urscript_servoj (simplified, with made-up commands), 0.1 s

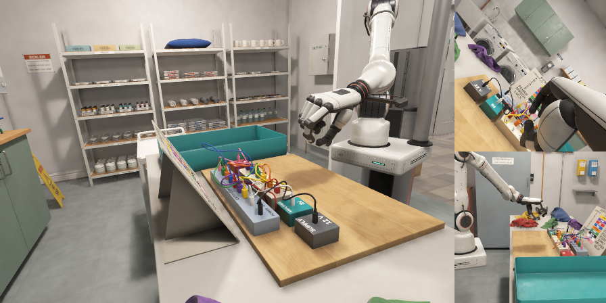R joints -27 -4 134 94 -44 -61, 604 102 187, 39 -28 -88, 91 -5 42, 6, tips 24 47 155, 25 87 157, 9 62 105, -14 57 94, -31 56 84. Torso joints 454. Base. Camera 1194 536 388, -53 -80 -29, -82 57 -6
servoj([-0.4627, -0.0642, 2.3360, 1.6336, -0.7676, -1.0680])
rq_move(244)
set_thumb([0.024, 0.047, 0.155])
set_index([0.025, 0.087, 0.157])
set_middle([0.009, 0.062, 0.105])
set_ring([-0.014, 0.057, 0.094])
set_little([-0.031, 0.056, 0.084])
set_torso([0.454])
set_base([0.000, 0.000, 0.0000])

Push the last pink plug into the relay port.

servoj([-0.5320, -0.0443, 2.3253, 1.6457, -0.8288, -1.2545])
set_index([0.025, 0.086, 0.157])
set_middle([0.009, 0.062, 0.106])
set_ring([-0.014, 0.057, 0.093])
set_little([-0.030, 0.056, 0.084])
